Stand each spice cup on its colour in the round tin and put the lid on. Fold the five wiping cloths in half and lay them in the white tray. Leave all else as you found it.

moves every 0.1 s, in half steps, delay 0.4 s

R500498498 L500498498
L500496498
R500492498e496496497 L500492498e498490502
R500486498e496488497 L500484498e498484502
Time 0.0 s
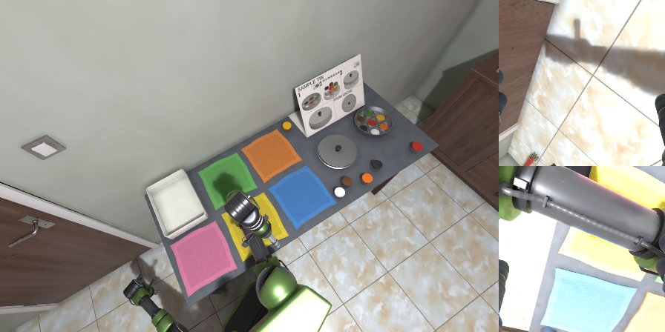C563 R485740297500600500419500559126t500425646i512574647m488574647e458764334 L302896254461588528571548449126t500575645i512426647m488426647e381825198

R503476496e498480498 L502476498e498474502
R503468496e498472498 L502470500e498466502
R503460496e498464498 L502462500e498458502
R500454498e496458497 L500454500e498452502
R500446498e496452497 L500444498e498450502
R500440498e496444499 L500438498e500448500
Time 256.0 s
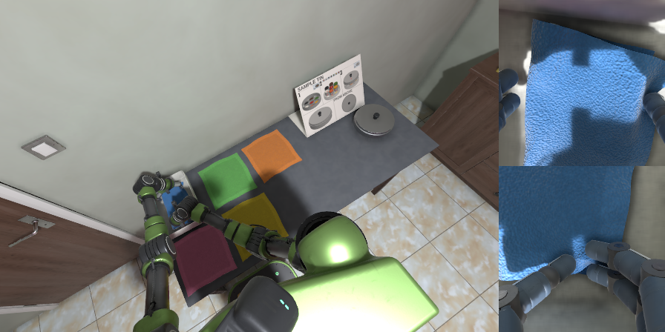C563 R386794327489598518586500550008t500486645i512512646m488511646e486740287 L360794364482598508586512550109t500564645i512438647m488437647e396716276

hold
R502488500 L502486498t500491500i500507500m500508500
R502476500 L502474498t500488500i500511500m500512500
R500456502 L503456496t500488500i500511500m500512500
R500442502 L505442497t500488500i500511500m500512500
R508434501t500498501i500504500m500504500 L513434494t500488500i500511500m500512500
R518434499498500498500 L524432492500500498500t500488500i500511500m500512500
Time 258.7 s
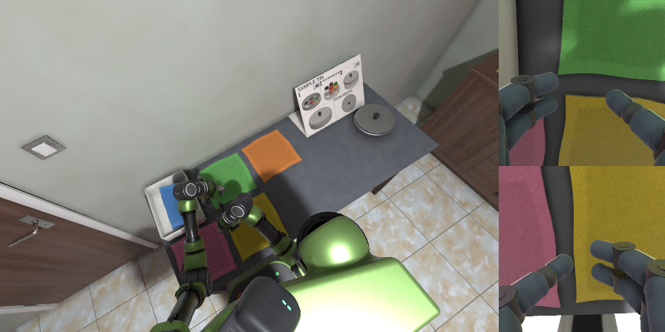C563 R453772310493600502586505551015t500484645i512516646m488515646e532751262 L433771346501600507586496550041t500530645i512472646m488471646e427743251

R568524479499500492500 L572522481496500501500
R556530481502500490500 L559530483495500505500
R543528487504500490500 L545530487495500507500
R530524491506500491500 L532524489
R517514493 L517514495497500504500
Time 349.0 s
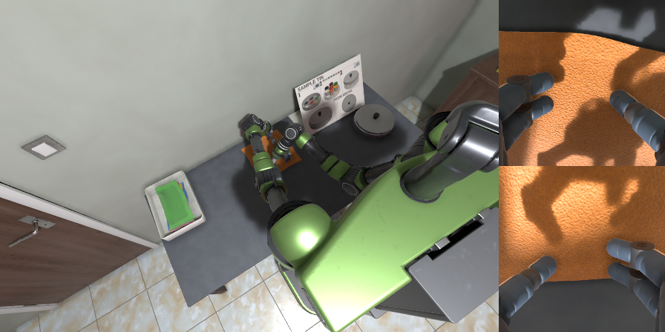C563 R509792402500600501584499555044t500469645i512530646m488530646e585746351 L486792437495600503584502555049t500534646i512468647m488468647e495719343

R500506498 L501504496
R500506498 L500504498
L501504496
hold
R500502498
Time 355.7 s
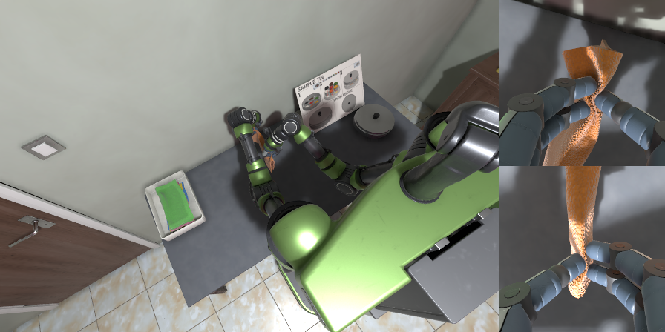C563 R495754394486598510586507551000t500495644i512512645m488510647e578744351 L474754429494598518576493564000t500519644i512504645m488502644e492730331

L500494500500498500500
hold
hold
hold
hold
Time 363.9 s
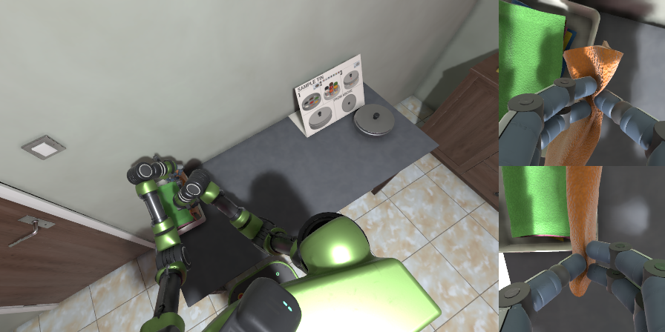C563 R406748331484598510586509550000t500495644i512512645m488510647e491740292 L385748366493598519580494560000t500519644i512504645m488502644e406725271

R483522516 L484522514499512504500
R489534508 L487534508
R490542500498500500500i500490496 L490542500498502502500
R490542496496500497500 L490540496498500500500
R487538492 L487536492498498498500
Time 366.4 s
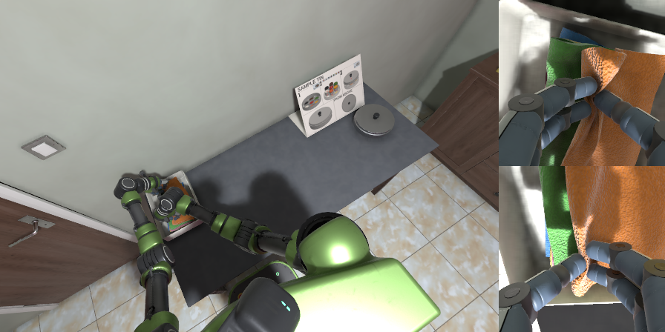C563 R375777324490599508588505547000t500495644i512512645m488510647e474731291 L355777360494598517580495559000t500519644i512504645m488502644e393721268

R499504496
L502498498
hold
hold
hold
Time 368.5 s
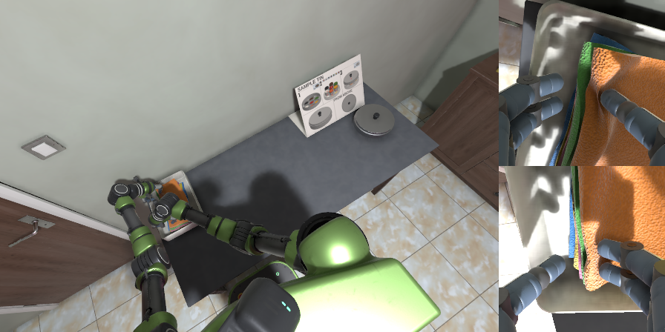C563 R369779320487599507588509546028t500477646i512522647m488522646e472730290 L348779356494598517580494560032t500525646i512476646m488476647e389720267

R509458497497500506500 L506458499500508500500
R512454498497500506500 L512454502502510500500
R516454501 L519454505502510498500
R518458503 L523456508500508498500
R520466503 L525464510500506500500
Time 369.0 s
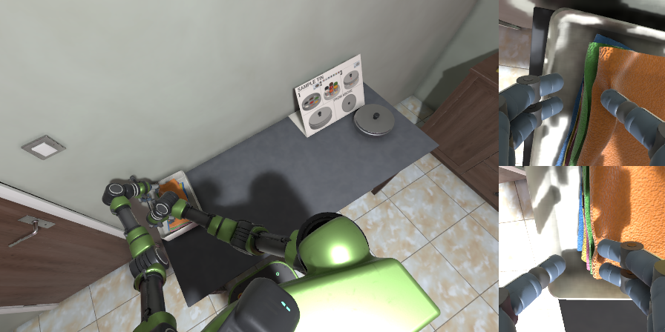C563 R368773319482598505587513547028t500477646i512522647m488522646e473730290 L346773355495598518582494556032t500525646i512476646m488476647e388719267

R517474505 L523474510500504500500
R512484504 L517484505
L510492502500502500500
R504496499
hold
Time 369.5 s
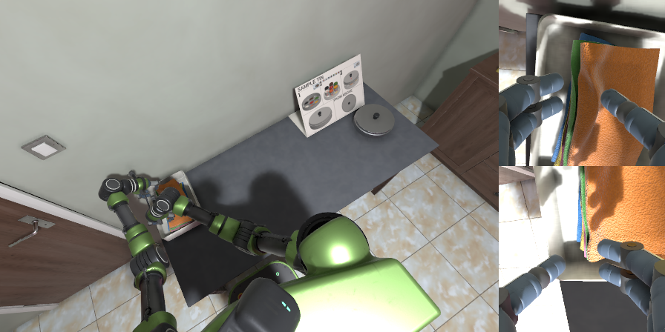C563 R371765320481598504587515547028t500477646i512522647m488522646e475732291 L350765357497598519585493551032t500525646i512476646m488476647e389719268

hold
hold
hold
hold
R504498501 L506498501
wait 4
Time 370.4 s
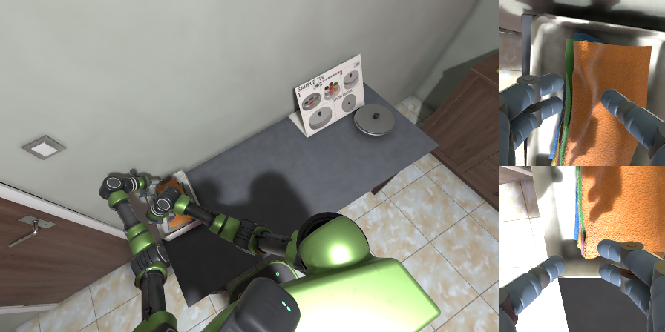C563 R372764320481598504587515547028t500477646i512522647m488522646e475732291 L351764357497598519586493551032t500525646i512476646m488476647e389719268

R515496496t500492500i500508500m500508500 L509494493t500508500i500492500m500491500
R527494494t500483500i500517500m500517500 L518490491t500517500i500483500m500483500
R548492490500498502500t500476500i500524500m500524500 L531486485500498500500t500523500i500476500m500476500
R565490486t500474500i500527500m500527500 L540482480t500526500i500473500m500473500
R578488484502496502500t500473500i500528500m500527500 L549480473500498500500t500527500i500475500m500472500
R582486483t500475500i500525500m500527500 L551478472500498500500t500526499i500477500m500477500
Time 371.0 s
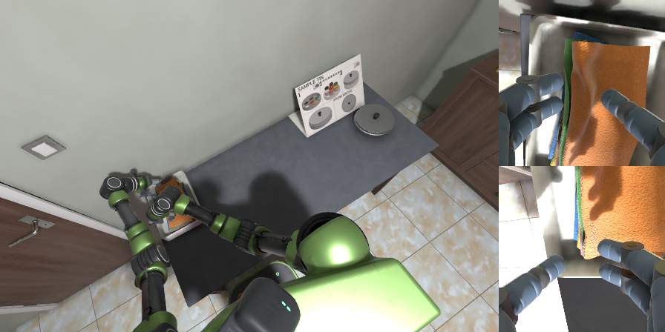C563 R373764320481598504587515547036t500473646i512526647m488526647e476733290 L352764357497598519586493551040t500530646i512472647m488472647e390720268

R584488481502498502500t500483500i500520499m500520499 L551480472t500517499
R586490483500498502500t500488499 L553484470500498500500t500509499i500489499m500490499
R591496488 L560488469498498500500t500503500
R597500491500502498500 L569492464
R606506495503504496500 L577498460
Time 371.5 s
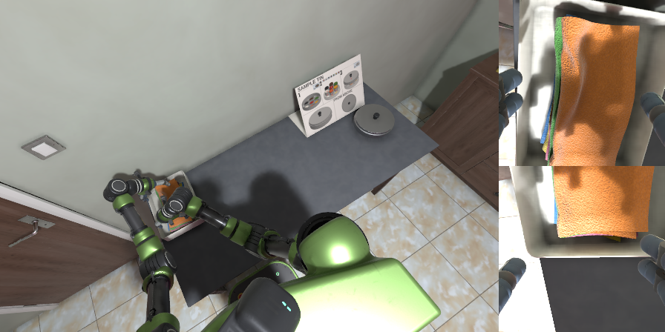C563 R387762317479598504586516549117t500433646i512566648m488567647e489741286 L360760352497598519585493552119t500570646i512434647m488433648e396727263

R614512498503506496500 L584504457500500498500
R617514501503506496500 L589508454
R619516501503506494500 L591508454499500496500
R619516503503508494500 L591510454
R619516501503508494500 L591510454
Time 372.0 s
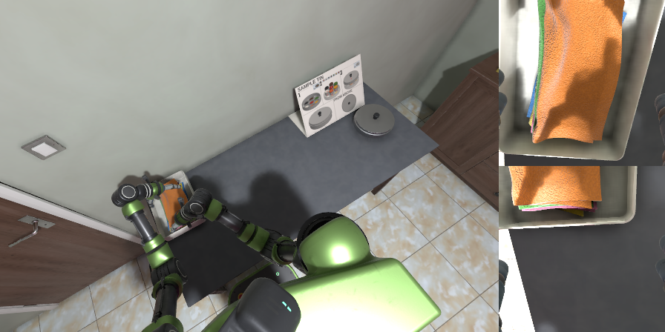C563 R408762315479598505586516548126t500424645i512574647m488573646e505748280 L374759345496598518585493553126t500575645i512426646m488426647e405736255

R619516503503508494500 L589510454
R619516501505506495500 L589510452500500498500
R619516501505506495500 L589510452
R619516501503506496500 L591510454499500496500
R619516501503508496500 L591508454
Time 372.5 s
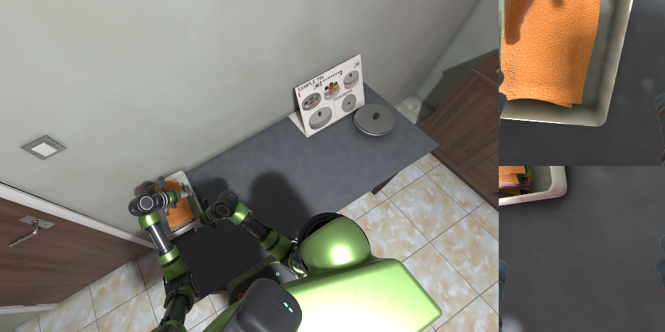C563 R433766316482598508589513543126t500424645i512574647m488573646e523751270 L394761335498598518584492553126t500575645i512426646m488426647e416744244

R617516501503508494500 L589508454
R615516500505508495500 L587508453
R611516500503506494500 L584510455500500498500
R601514500503506494500 L575508459
R585512500 L564506466
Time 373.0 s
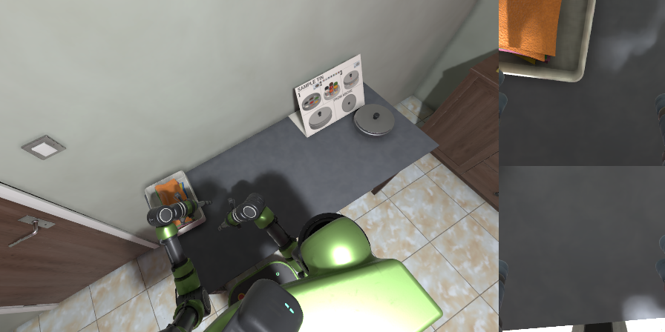C563 R457769316484598511591510540126t500424645i512574647m488573646e535750259 L411763326499598518584491553126t500575645i512426646m488426647e423748234

R563508500503504496500 L547504475
R544506501 L533504481498502498500
hold
L509500493500500498500
R504500499
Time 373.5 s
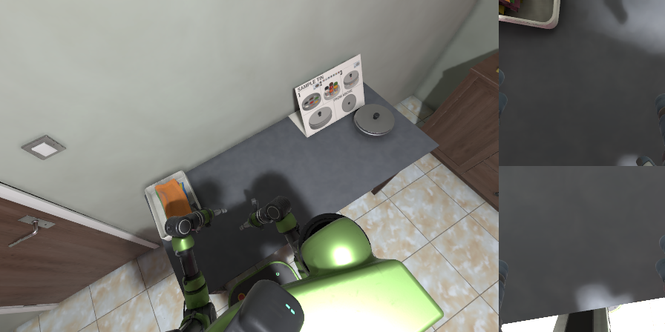C563 R481772317488598514593507535126t500424645i512574647m488573646e539746240 L429765316500598518584491553126t500575645i512426646m488426647e430751221

hold
hold
hold
hold
hold
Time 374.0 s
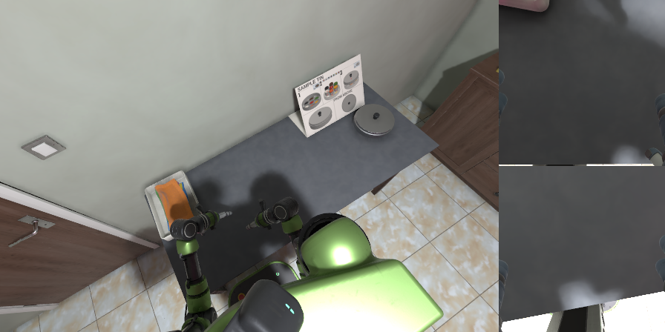C563 R486773317489598514594506535126t500424645i512574647m488573646e538746238 L433766315501598517584490553126t500575645i512426646m488426647e430751220

R498500498 L498500498
hold
L498500498
hold
hold
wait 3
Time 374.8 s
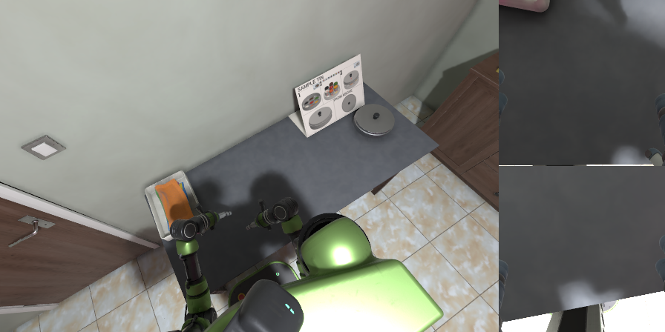C563 R486773317489598514594506535126t500424645i512574647m488573646e539746238 L432766315501598517584490553126t500575645i512426646m488426647e430751220

hold
hold
hold
hold
hold
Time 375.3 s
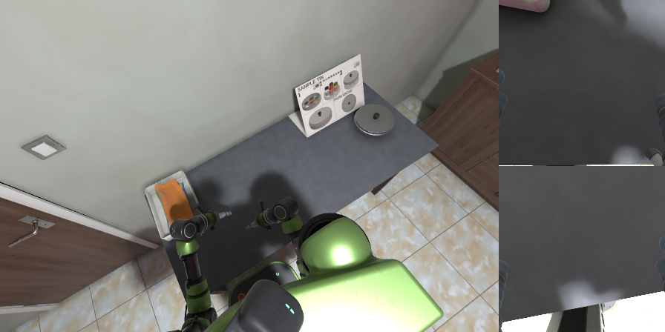C563 R486773317489598514594506535126t500424645i512574647m488573646e538746238 L432766315501598517584490553126t500575645i512426646m488426647e430751220

done
